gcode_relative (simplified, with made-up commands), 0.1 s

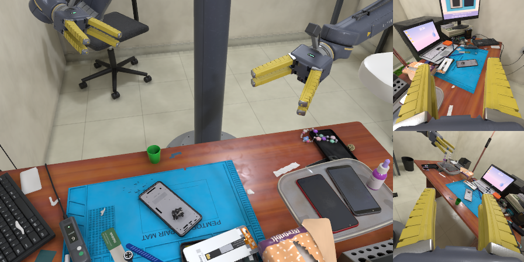R 522 -230 273, 44 87 -23, 89 -38 24, 92. L 653 237 255, 76 -61 -24, -61 -79 6, 108. Camera 1261 165 669, -73 -13 -67, -18 98 0

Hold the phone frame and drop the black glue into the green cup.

T1 G91 G1 X16.7 Y11.6 Z-9.0 A-0.9 B2.3 C-0.9 S92.1
T2 G91 G1 X9.5 Y-11.1 Z-7.1 A1.9 B1.6 C-2.1 S68.3
